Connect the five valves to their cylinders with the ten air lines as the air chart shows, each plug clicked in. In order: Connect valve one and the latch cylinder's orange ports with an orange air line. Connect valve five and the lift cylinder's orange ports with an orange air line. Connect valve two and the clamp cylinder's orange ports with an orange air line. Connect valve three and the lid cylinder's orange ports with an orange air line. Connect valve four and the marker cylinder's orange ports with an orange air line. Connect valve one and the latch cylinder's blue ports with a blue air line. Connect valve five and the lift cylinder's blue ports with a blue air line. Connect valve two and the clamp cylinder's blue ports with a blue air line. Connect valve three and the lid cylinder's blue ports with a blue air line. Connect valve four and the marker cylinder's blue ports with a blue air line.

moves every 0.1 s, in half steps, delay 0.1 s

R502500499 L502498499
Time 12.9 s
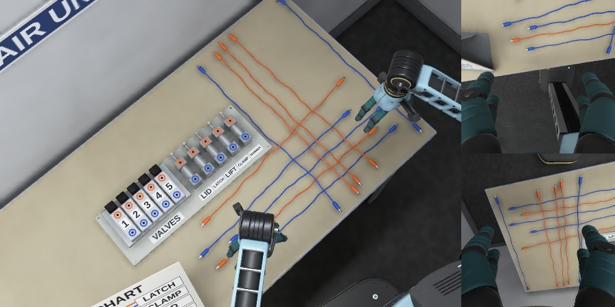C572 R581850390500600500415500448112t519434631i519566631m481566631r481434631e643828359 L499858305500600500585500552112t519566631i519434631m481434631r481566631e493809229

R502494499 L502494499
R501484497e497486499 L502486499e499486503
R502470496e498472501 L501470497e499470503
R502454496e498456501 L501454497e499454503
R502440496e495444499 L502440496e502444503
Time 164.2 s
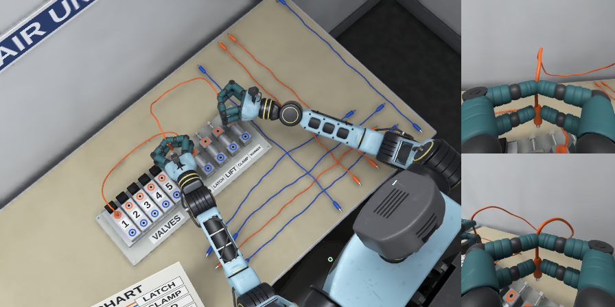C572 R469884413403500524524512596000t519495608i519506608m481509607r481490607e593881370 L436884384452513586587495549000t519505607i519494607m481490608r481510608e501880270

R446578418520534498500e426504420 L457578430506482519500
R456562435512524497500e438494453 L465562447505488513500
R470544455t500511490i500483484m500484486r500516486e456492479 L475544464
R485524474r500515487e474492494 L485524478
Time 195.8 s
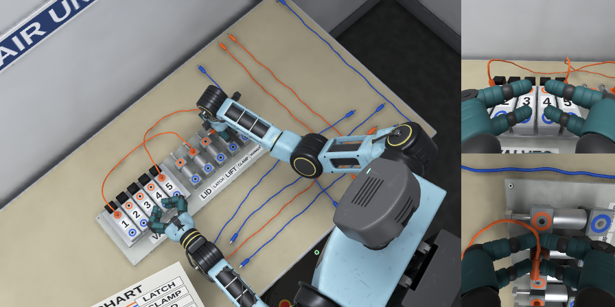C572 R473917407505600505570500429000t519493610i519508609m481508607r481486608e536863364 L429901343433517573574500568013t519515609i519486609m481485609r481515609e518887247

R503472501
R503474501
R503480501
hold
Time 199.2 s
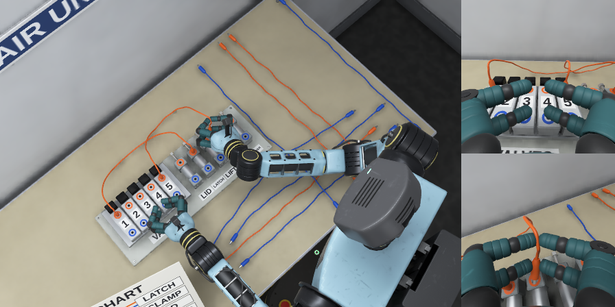C572 R464898404443537573582525551000t519493610i519508609m481509608r481486608e571884369 L429901344433517573574500568013t519515609i519486609m481485609r481515609e518887247

R492496486537466504500
R492498486537464504500
R492500486537464504500
R492502486539464503500
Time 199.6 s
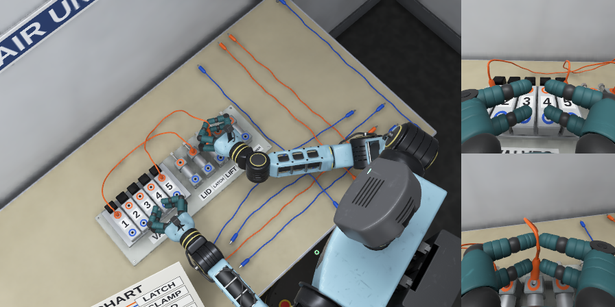C572 R462897401429521567570513570000t519493610i519508609m481509608r481486608e577883374 L429901344433517573574500568013t519515609i519486609m481485609r481515609e518887247

R492504486537466504500
R490506487537468504500
R490508487533470504500
R490512490523478503500
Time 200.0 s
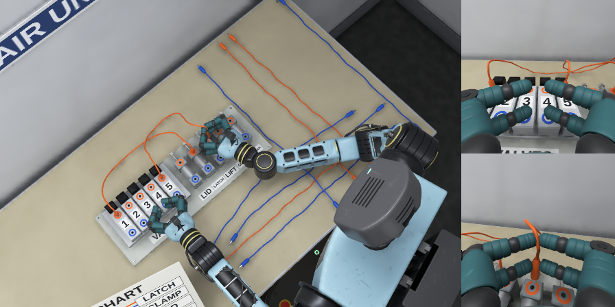C572 R460897399417506555555498583000t519493610i519508609m481509608r481486608e580882380 L429901344433517573574500568013t519515609i519486609m481485609r481515609e518887247

R492514493
R494510494504494500500
hold
hold
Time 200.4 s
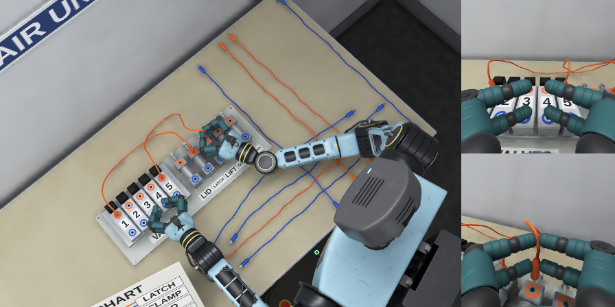C572 R458899398412500548547490588000t519493610i519508609m481509608r481486608e580881382 L429901344433517573574500568013t519515609i519486609m481485609r481515609e518887247

hold
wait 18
R502500499501500502500
R500504500502500503500
R500510500503500505500
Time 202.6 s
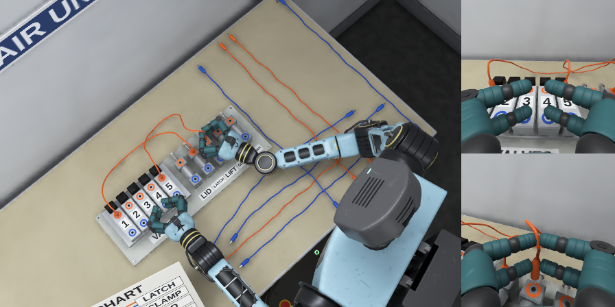C572 R458899397412500547547490588000t519493610i519507609m481509608r481486608e580881382 L429901344433517573574500568013t519515609i519486609m481485609r481515609e518887247

R500514500504500507500
R502514499505500509500
R502514499
R502516499
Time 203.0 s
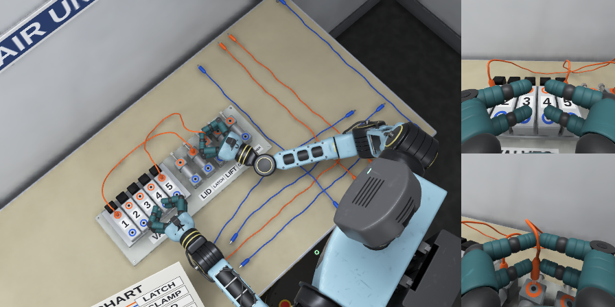C572 R458901398412496547547490588000t519493610i519507609m481509608r481486608e579881381 L429901344433517573574500568013t519515609i519486609m481485609r481515609e518887247

R502514499
R502514499
R502512499
R500512500
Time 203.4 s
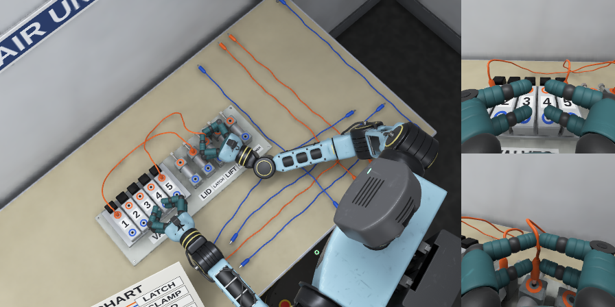C572 R458904398412494547548490587000t519493610i519507609m481509608r481486608e578881381 L429901344433517573574500568013t519515609i519486609m481485609r481515609e518887247

hold
hold
hold
hold
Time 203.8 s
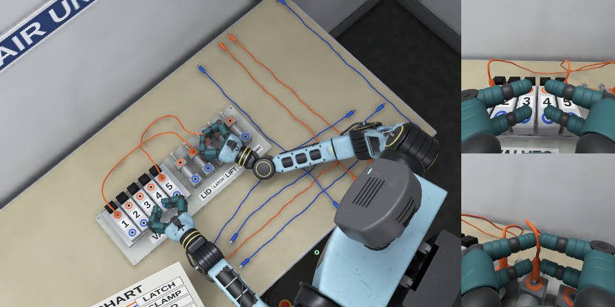C572 R457905398412494547548490587000t519493610i519507609m481509608r481486608e577881381 L429901344433517573574500568013t519515609i519486609m481485609r481515609e518887247

R502502499
hold
Rt500507494i500490493m500492494r500509494
Rt500511491i500484487m500486489r500515489
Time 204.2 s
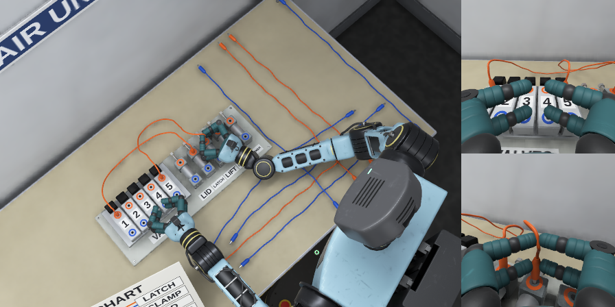C572 R457905398412495547548490587000t519493610i519507609m481509608r481486608e577881381 L429901344433517573574500568013t519515609i519486609m481485609r481515609e518887247

R503504498t500514488i500481482m500483484r500519484
Rm500483484
R504506500t500513488m500483484
R504508500
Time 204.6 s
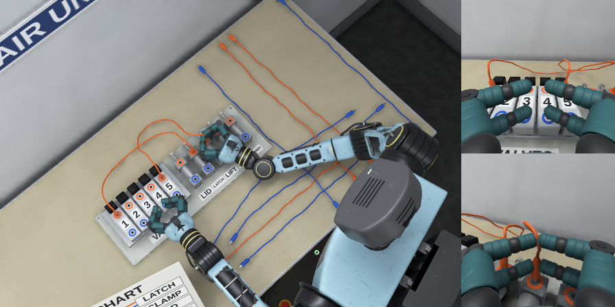C572 R457905397412494547548490587000t519494609i519507608m481508608r481488608e577881381 L429901343433517573574500568013t519515609i519486609m481485609r481515609e518887247

R503510501
R500514500
R500518500
R501522502
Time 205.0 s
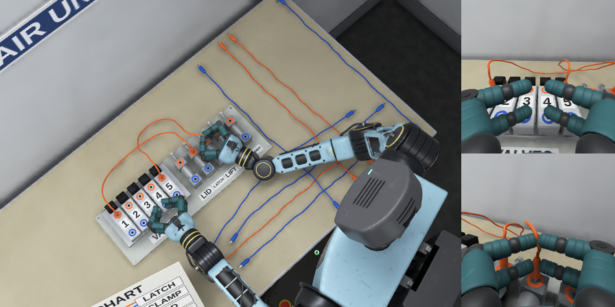C572 R457906397412494547548490587000t519494608i519506608m481508608r481488608e576881380 L429901343433517573574500568013t519515609i519486609m481485609r481515609e518887248

R501524502
hold
hold
R499514503
R501510502
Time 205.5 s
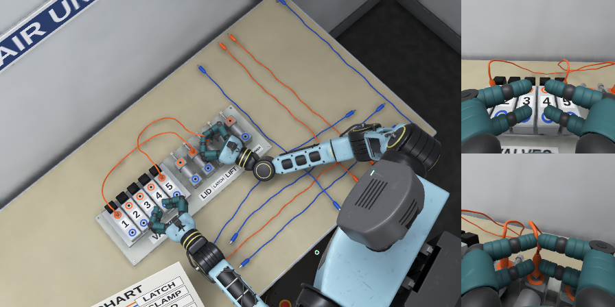C572 R458907397412494547547490587000t519494608i519506608m481508607r481488607e575881380 L430900343433517573574500568013t519515609i519486609m481485609r481515609e518887248

hold
hold
Rt500511490i500484486m500485487r500514488
Rt500511491r500514490
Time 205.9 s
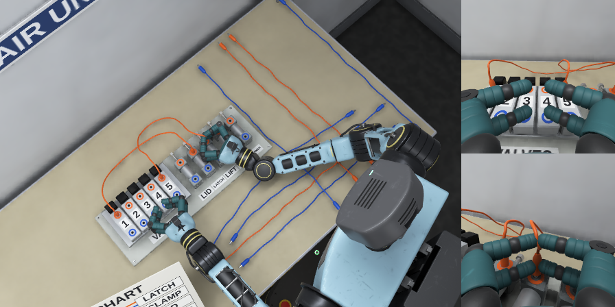C572 R458907397412495547547490587000t519494608i519506607m481508607r481489606e576881380 L430901343433517573574500568013t519515609i519486609m481485609r481515609e518887248

Rt500512490i500483485m500484486r500514489
Rt500511491i500484486m500485487r500513490
R499508503t500509492i500486488m500487489r500512491
R499504503t500501496i500495495m500495495r500505497
R500502500t500493500i500506500m500505500r500498502
Rt500491501i500509502m500507502r500495503
R499498498t500491502i500511503m500508502r500494504
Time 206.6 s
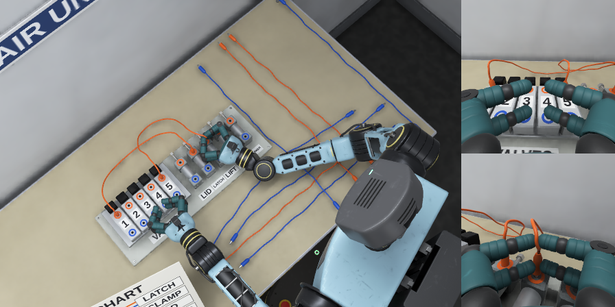C572 R458907397412495547547490588002t519490607i519508607m481511607r481489606e576881380 L430901343433517573574500568013t519515609i519486609m481485609r481515609e518887248

R501494497t500495501i500509502m500506502
Rt500499501i500503501m500503501
Rm500500501r500500499
R503496498t500501500i500498500m500499500r500501499
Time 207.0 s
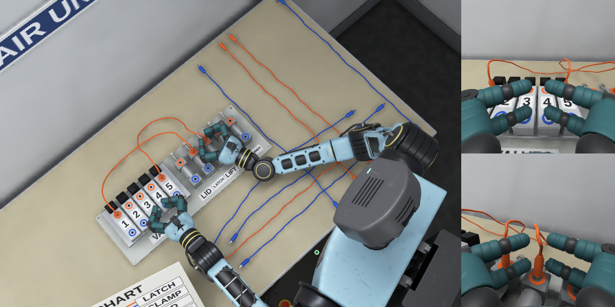C572 R457907397412495547547490587017t519484609i519517609m481517609r481483610e576881380 L429901344433517573574500568013t519515609i519486609m481485609r481515609e518887247

hold
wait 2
R501498502499500498500e500496507
R501498502495500496500
R499496503487500489500
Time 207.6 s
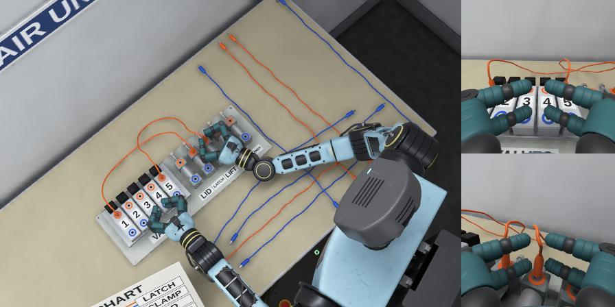C572 R457907397412495547547490587015t519484609i519515609m481516609r481484609e576881380 L429901344433517573574500568013t519515609i519486609m481485609r481515609e518887247

R498496504480502486500
R498496504476502482500
R498496504476502482500
R497496502479500484500
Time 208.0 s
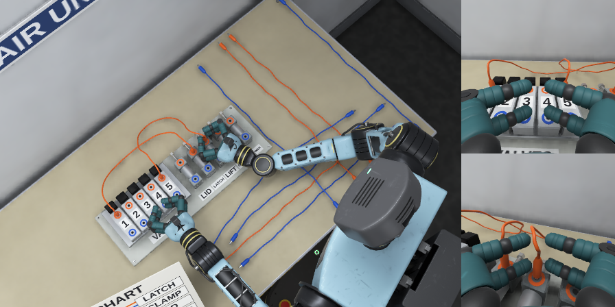C572 R457907398413508548548495588015t519484609i519515609m481516609r481484609e578881380 L429901344433517573574500568013t519515609i519486609m481485609r481515609e518887247

R498496501484500488500
hold
hold
hold
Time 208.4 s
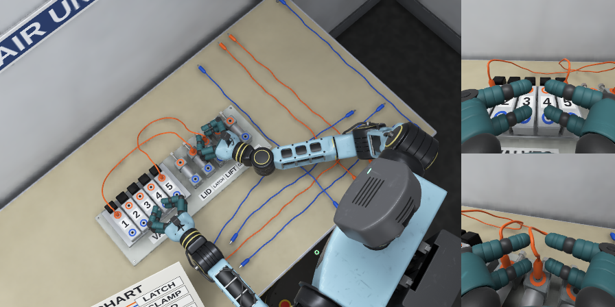C572 R456907398413517547548500588015t519484609i519515609m481516609r481484609e579881380 L429901344433517573574500568013t519515609i519486609m481485609r481515609e518887247

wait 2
Rt500505500i500495500m500495500r500505500
hold
Rt500505500i500495500m500495500r500505500
R502498499t500505500i500495500m500500499r500499500
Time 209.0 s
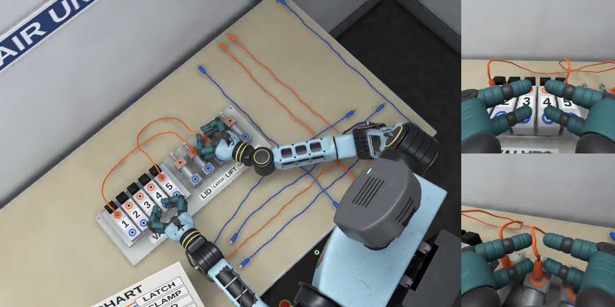C572 R456907398413517547548500588008t519488609i519512609m481513609r481487609e579881381 L429901344433517573574500568013t519515609i519486609m481485609r481515609e518887247

Rt500505500i500495500m500500499r500499500
Rt500505500i500495500
Rt500505500i500495500
Rt500506500i500494500
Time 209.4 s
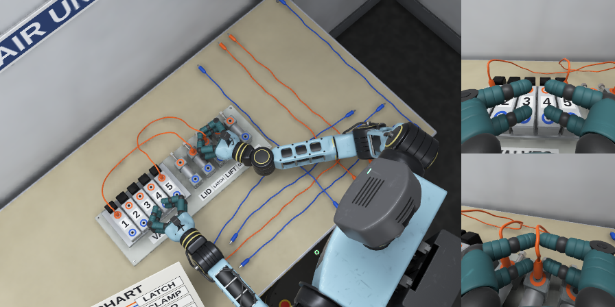C572 R456907398413517547548500588000t519493610i519508610m481513609r481487609e579881381 L429901344433517573574500568013t519515609i519486609m481485609r481515609e518887247

Rt500506499i500494499
Rt500504496i500493495m500494497r500506497
Rt500510490i500485486m500486490r500514490
Rt500514485i500479478m500480483r500520483
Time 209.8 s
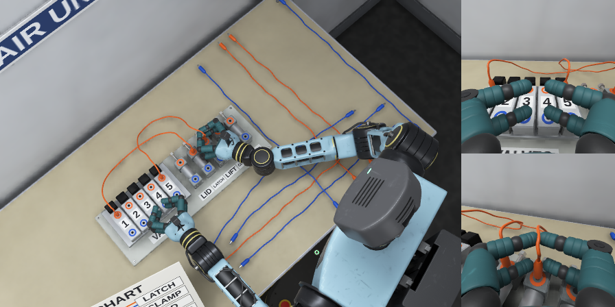C572 R456907398413517547548500588000t519495612i519507612m481513609r481487609e579881381 L429901344433517573574500568013t519515609i519486609m481485609r481515609e518887247

Rt500515486i500479478m500480482r500520482
Rt500514487
R502498499
hold
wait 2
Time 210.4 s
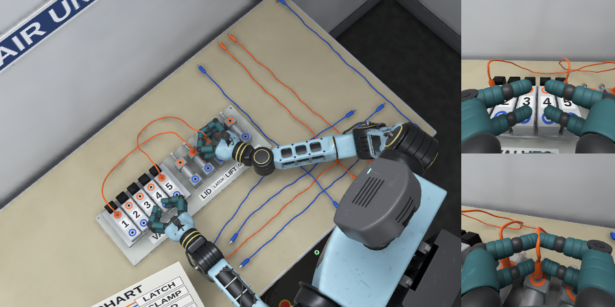C572 R456907398413517547548500588000t519496609i519506609m481511608r481490608e579881381 L429901344433517573574500568013t519515609i519486609m481485609r481515609e518887247

R503498498
R502500496
hold
R502502496
R502504499
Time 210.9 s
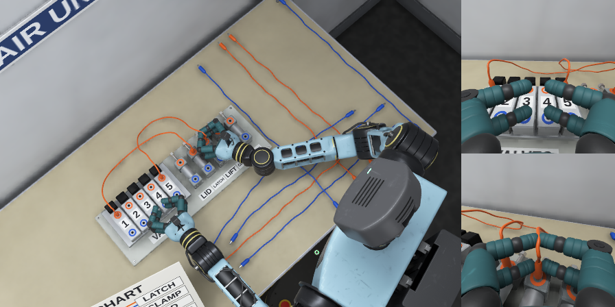C572 R456907398413517547548500588000t519496609i519506609m481511608r481490608e579881380 L429901344433517573574500568013t519515609i519486609m481485609r481515609e518887247

R502508499
R500514500
R500520500
R500524500
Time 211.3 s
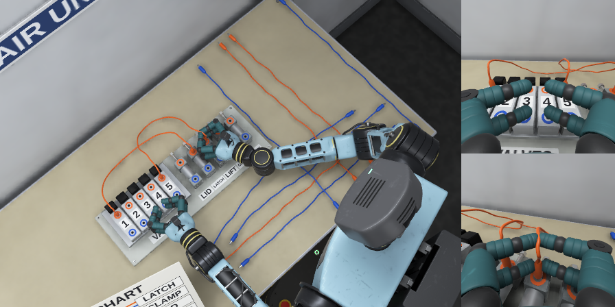C572 R456907398413517547548500588000t519496609i519506609m481511608r481490608e578881380 L430901343433517573574500568013t519515609i519486609m481485609r481515609e518887247

R500524500
R498518501
hold
R500512500
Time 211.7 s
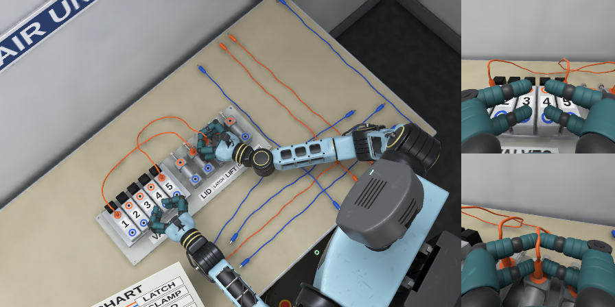C572 R456908398413517547548500588000t519496609i519506609m481511608r481490608e578881380 L430901343433517573574500568013t519515609i519486609m481485609r481515609e518887248

R500510500
R503508501r500518484
hold
hold
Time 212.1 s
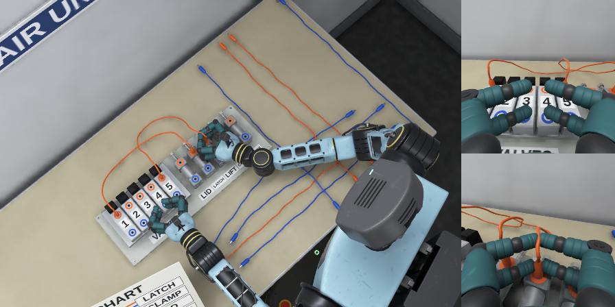C572 R456908398413518547548500588000t519496609i519506609m481511608r481490608e578881380 L430901343433517573574500568013t519515609i519486609m481485609r481515609e518887248

hold
R502506499t500513488i500480480m500481483
R503502498t500508492i500486486m500486488r500514489
R509500495t500498497i500498495m500495496r500504497
R517498493t500490500i500508499m500503500r500497501
R532490484t500490501i500510500m500504501r500496501
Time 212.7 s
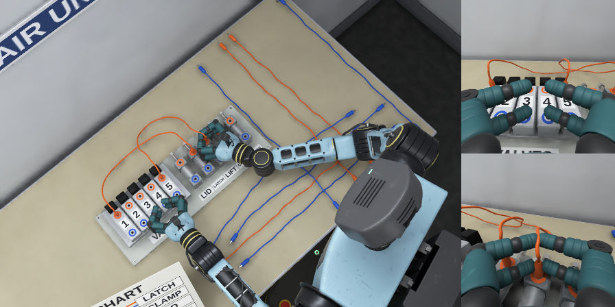C572 R456908398413518547548500588000t519495608i519506609m481511608r481489608e578882380 L429901344433517573574500568013t519515609i519486609m481485609r481515609e518887248

R546484476r500496500
R553478472i500504501
R551480473r500499500e544498509
R536486482
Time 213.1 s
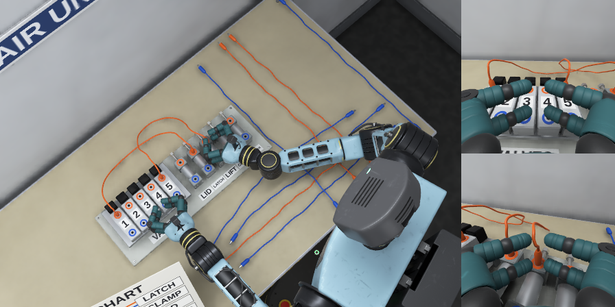C572 R462907395413518547548500588013t519485609i519515609m481515609r481485609e584882380 L429901344433517573574500568013t519515609i519486609m481485609r481515609e518887247

R519492489
hold
hold
hold
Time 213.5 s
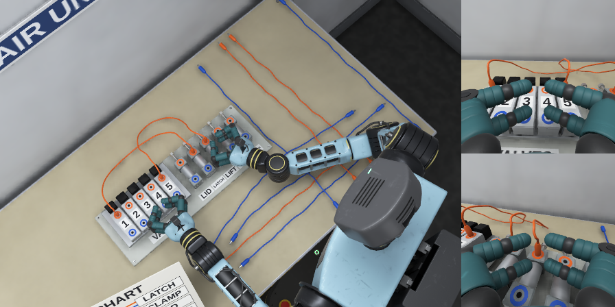C572 R467905393413518547548500588014t519485609i519515609m481515609r481485609e588882381 L429901344433517573574500568013t519515609i519486609m481485609r481515609e518887247

B499500499
B494500489
B486501472
B479501458
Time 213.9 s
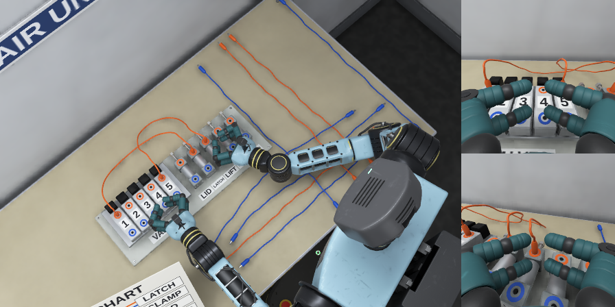C572 R470905394415518549550500587014t519485609i519515609m481515609r481485609e590882380 L431901346435517574575500566013t519515609i519486609m481485609r481515609e518887248

B477501456
B481501465
B490501482
hold
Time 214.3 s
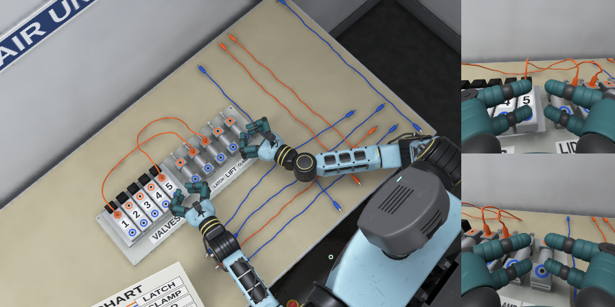C572 R491904399421517558559500581014t519485609i519515609m481515609r481485609e607882372 L447900356444517581582500557013t519515609i519486609m481485609r481515609e521887249

hold
hold
hold
hold
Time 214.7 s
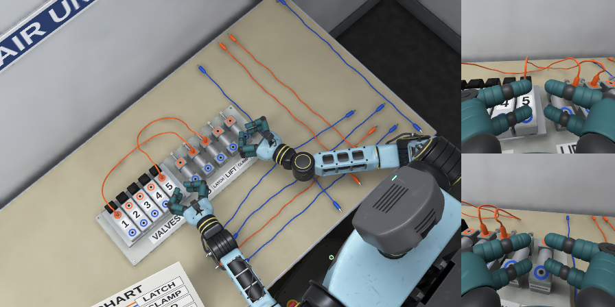C572 R489905400421518558559500581014t519485609i519515609m481515609r481485609e608882371 L445901356444517581582500557013t519515609i519486609m481485609r481515609e520887249

hold
hold
hold
R506496494499496503500 L510496501
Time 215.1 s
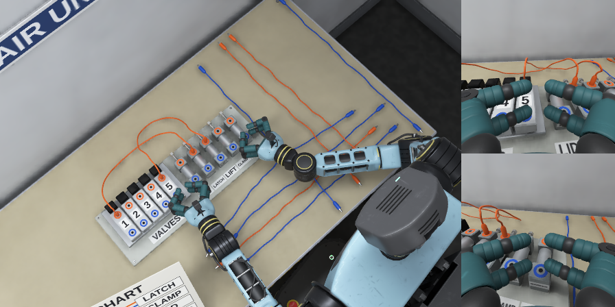C572 R489905399421517558559500581014t519485609i519515609m481515609r481485609e608882371 L446901356444517581582500557013t519515609i519486609m481485609r481515609e520887249

R512490489498490504500 L522490499498502501500
R517486486492480507500 L532484500494508501500
R518484487486468508500 L536482502487516501500
R516486488480456509500 L535480505482522501500
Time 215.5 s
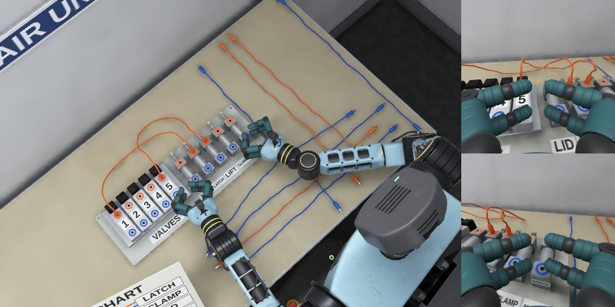C572 R491903398417517552554503584014t519485609i519515609m481515609r481485609e611881373 L449899356446519582583501555013t519515609i519486609m481485609r481515609e522887248

R516486491476446511500 L533480504478526501500
R517486493474440510500 L532480503478528501500
R520486495474436508500m500499500 L530482499476528502500
R523486496473436502500 L529480497476528502500
